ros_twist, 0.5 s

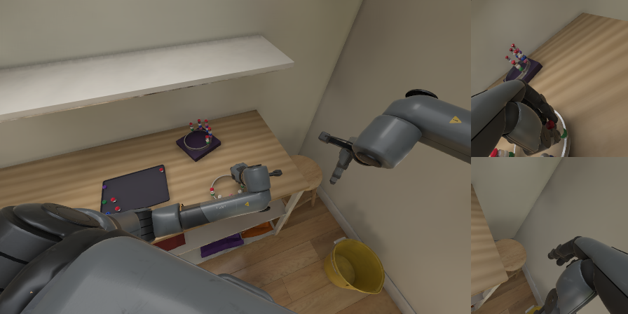R 520 -145 1073, 0 0 -100, 96 -28 0, 96, tips 17 -13 122, 29 106 123, 6 107 125, -18 107 121. L 497 141 849, 1 0 -100, -67 -74 -1, 6, tips 17 -34 123, 25 -59 124, 6 -54 124, -14 -42 57. Camera 120 27 1500, 58 23 -78, 36 -93 0

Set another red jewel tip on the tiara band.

right_twist: {linear: {x: 0.000, y: 0.000, z: 0.000}, angular: {x: 0.00, y: 0.00, z: 0.00}}
right_gripper: {position: 0.096}
right_thumb: {thumb_x: 0.000, thumb_y: 0.000, thumb_z: 0.000}
right_index: {index_x: 0.000, index_y: 0.000, index_z: 0.000}
right_middle: {middle_x: 0.000, middle_y: 0.000, middle_z: 0.000}
right_ring: {ring_x: 0.000, ring_y: 0.000, ring_z: 0.000}
left_twist: {linear: {x: -0.003, y: 0.007, z: -0.003}, angular: {x: 0.01, y: 0.00, z: -1.95}}
left_gripper: {position: 0.000}
left_thumb: {thumb_x: 0.000, thumb_y: 0.000, thumb_z: 0.000}
left_index: {index_x: 0.000, index_y: 0.000, index_z: 0.000}
left_middle: {middle_x: 0.000, middle_y: 0.000, middle_z: 0.000}
left_ring: {ring_x: 0.000, ring_y: 0.000, ring_z: 0.000}
